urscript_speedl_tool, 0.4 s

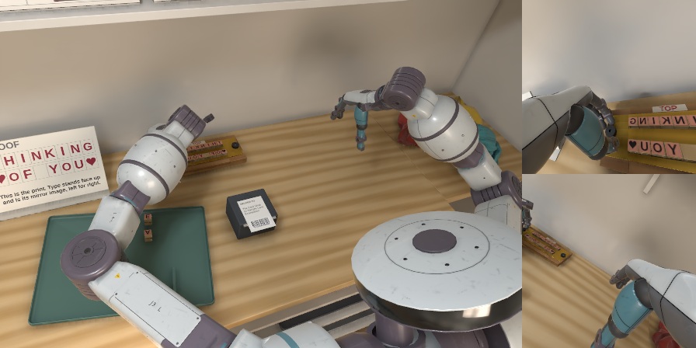R 357 772 949, 0 100 0, -39 0 92, 119, tips 21 -14 152, 30 130 154, 6 130 155. L -194 970 966, 1 100 1, 80 0 -60, 27, tips 24 -35 153, 34 -82 154, 9 -82 154. Base. Camera 1018, 9 72 69, 99 -12 0

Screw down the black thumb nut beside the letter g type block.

speedl(in_tool([0.000, 0.000, 0.000, 0.00, 0.00, 0.00]), a=5) # right
rq_move(0) # right
set_thumb([0.000, 0.000, 0.000]) # right
set_index([0.000, 0.000, 0.000]) # right
set_middle([0.000, 0.000, 0.000]) # right
speedl(in_tool([0.002, -0.003, -0.001, 0.00, -0.03, -1.46]), a=5) # left
rq_move(199) # left
set_thumb([-0.013, -0.003, -0.001]) # left
set_index([0.000, 0.005, 0.000]) # left
set_middle([0.000, 0.005, 0.000]) # left
set_base([0.000, 0.000, 0.002])
